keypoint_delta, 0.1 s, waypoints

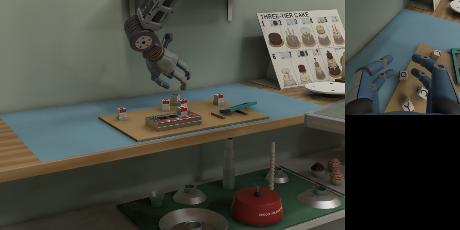R 8 296 1518, 39 66 65, 86 -1 -51, 40, tips 18 -28 147, 18 28 146, -18 28 147, -18 -28 146. Base. Camera 379, 0 26 97, 100 1 0

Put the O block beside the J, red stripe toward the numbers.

R500502500504500498496500502t500502500i500499500m500498500r500501499 B500500500
